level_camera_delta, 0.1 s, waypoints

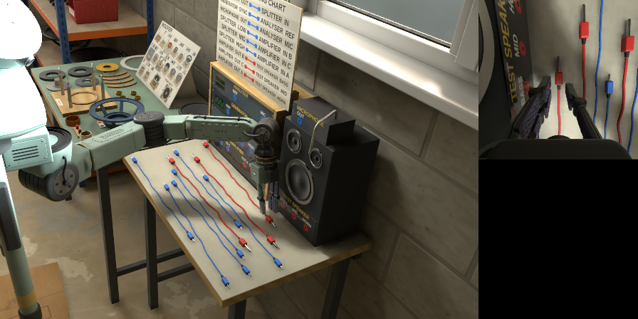R 150 908 1206, 11 98 -19, -89 1 -45, 24. Base. Camera 954, 4 52 85, 100 -7 0

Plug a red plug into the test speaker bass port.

R500507499501501498500 B500500500
